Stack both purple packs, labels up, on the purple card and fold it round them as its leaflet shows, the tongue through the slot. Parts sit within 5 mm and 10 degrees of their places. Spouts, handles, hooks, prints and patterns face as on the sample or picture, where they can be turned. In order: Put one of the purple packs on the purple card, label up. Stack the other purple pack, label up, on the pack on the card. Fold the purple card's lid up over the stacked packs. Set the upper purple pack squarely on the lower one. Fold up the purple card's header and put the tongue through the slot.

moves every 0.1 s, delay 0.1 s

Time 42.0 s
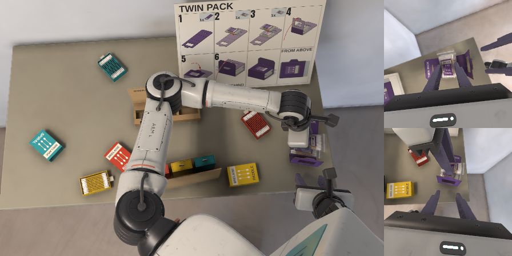C573 R577772299505587550600500490052e631721216 L580777326537593494486499401041e481719339

hold
L499503498501501500500
L498507496501502500500
L498508496500502500500
L499507498500501501526
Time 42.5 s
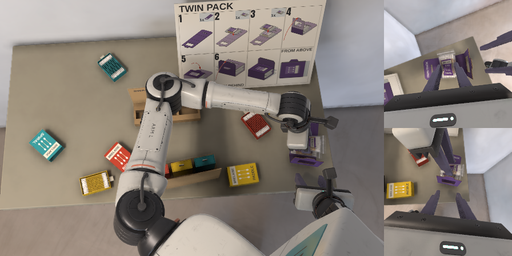C573 R577772299505587550600500490052e631721216 L580778325537593494484500401041e480719339

L500505500
L500503500
hold
hold
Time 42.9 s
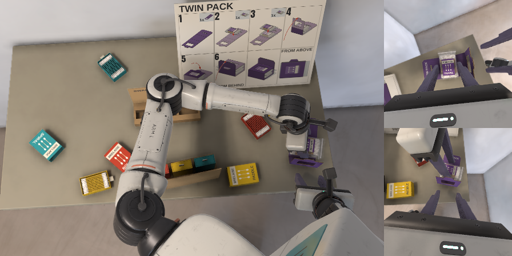C573 R577772299505587550600500490052e631721216 L580780325536593494483500401067e481720339

hold
L500498500
L500488500499499500500
L501479502499497500503
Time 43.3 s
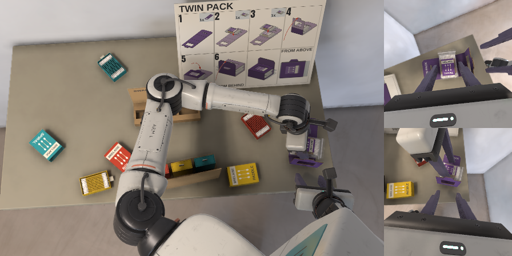C573 R577772299505587549600500490052e631721216 L580780325536593494484500401067e481720339

L502483507498488503500
L502493512497477505507
L503499514496473506500
L503501515496472506510
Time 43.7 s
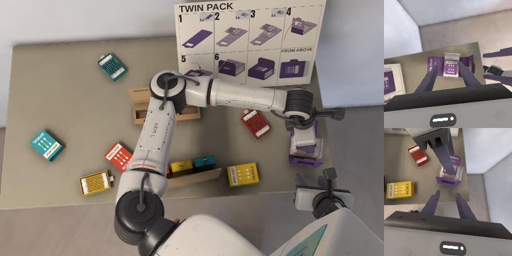C573 R577772299505587549599500490052e631721216 L580774328533594498507496400073e483717339

L503502515496472506500
L502503514496472507503
L502502514496472507500
L503501514496472506503
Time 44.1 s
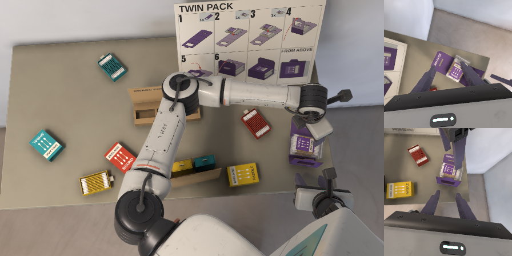C573 R577772299505587549599500490052e631721216 L582775335521598504553492416080e493716337

L503501513496472506500
L502502513496472506504
L502502513496472506500
L502504513496473506500
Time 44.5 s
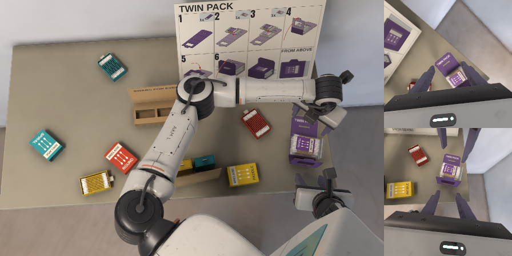C573 R577772299505587549599500490052e631721216 L583776341511599504581493442087e499715335

L502513513496474506500
L502522514497475506500
L501525512498482504500
L501520508499489502500
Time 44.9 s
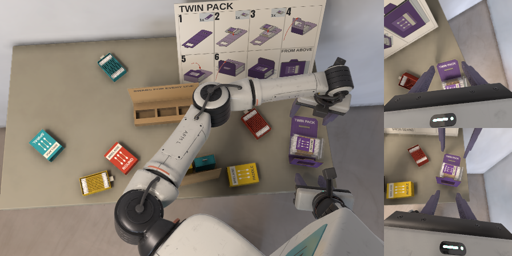C573 R577772299505587549599500490052e631721216 L584782346501600500597499477087e509715331

L500511504500495501500
L500504501
hold
hold
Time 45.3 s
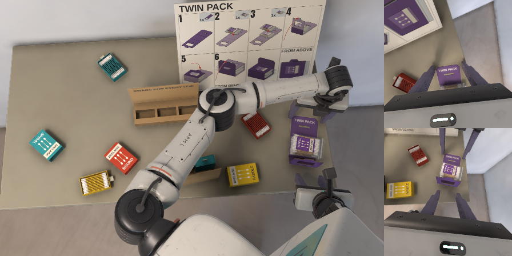C573 R577772299505587550600500490052e631721216 L584786348499600500599501484087e511717329

R500500502 L499503499500499500494
R500499505500501500500 L498505497
R499497510500502500500 L498504498500499500500
R499496513500502500500
R499495516500502500500 L499502500499500500494
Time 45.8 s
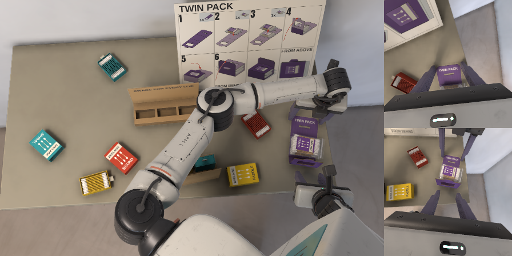C573 R577772301506587549599500488052e630721218 L583788347500600500599500485081e510718329

R499495519500503500500
R500496523
R503498526
R504501526 L499502500500500501494
